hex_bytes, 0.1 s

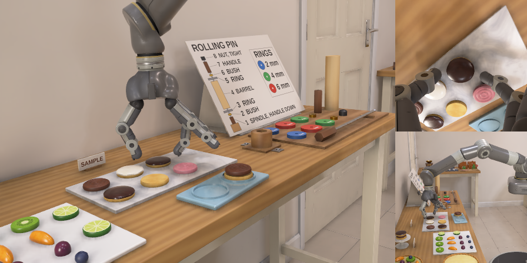R -103 249 861, 0 100 -1, 100 0 8, 68, tips 0 -48 174, 30 124 157, 0 44 175, -30 123 158. Camera 292, -1 24 97, 100 6 0

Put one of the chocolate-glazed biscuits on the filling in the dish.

7FA8008338008008009BE8008008008008008008007EF7E7800800800
